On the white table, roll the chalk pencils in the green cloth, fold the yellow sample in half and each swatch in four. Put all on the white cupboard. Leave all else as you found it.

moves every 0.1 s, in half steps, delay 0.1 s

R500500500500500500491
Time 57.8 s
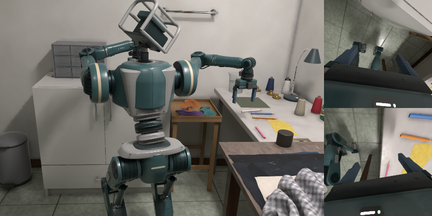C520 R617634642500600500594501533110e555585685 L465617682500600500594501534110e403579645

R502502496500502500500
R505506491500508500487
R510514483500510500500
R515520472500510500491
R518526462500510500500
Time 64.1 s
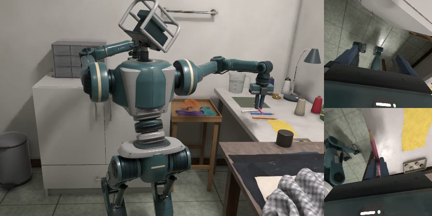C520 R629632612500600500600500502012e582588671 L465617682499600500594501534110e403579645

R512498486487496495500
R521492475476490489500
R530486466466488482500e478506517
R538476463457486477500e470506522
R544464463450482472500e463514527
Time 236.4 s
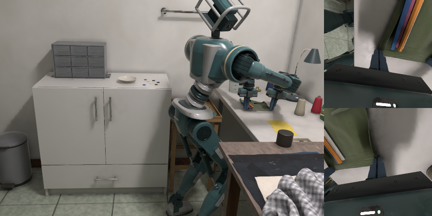C520 R680663692485599499599515507002e670600623 L637660690500600501600499507001e612596761

R510500448501500494500 L510502448
R510500452499500494500 L510500452
R509500455499500494500 L509500455
R507500461499500494500 L507502461498500500500
R506500469499500494500 L508502469
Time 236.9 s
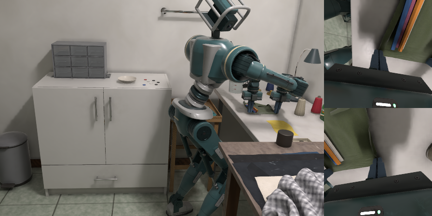C520 R682663679491600499599509507002e672600608 L640661676500600500600500507001e620599749

R505500477499500494500e503492477 L505502477
R504502485501500494500e502492484 L504502485
R503502494501500494500 L503506494
R502504498501500494500 L502510500
R500504500501500494500 L500510500
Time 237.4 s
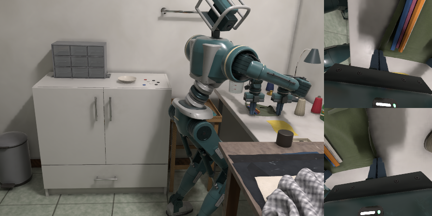C520 R683663674497600500600503507002e672599602 L641662672500600500600500507001e622600744

R500504500499500494500 L500508500
R500504500500500496500
hold
R500500500
hold
R500500500500500500514 L502500500500500500515
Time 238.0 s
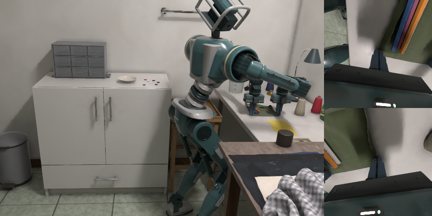C520 R683664674500600500600500507002e672599601 L641663672500600500600500507001e622601743

hold
hold
hold
R500498500 L500498500
R500488500 L498490500
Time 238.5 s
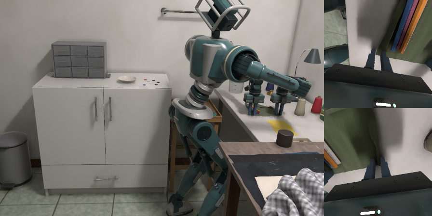C520 R683664674500600500600500507016e672599601 L641663672500600500600500507016e622601743

R500478502 L498478502
R500472502 L498472502
R500470504500496500500 L497470504
R501474508500484500500 L491472513
R497482512500470500500 L484476522
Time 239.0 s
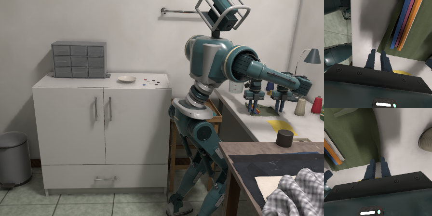C520 R683658675500600500600500508016e673596601 L641657672500600500600500507016e623598744

R496486519500462500500 L476482533
R495488523500462500503 L469482544502500502503
R493488527500462500500 L466484552
R492490531500462500500 L464486557500500500500
R492492533500462500500 L470490554
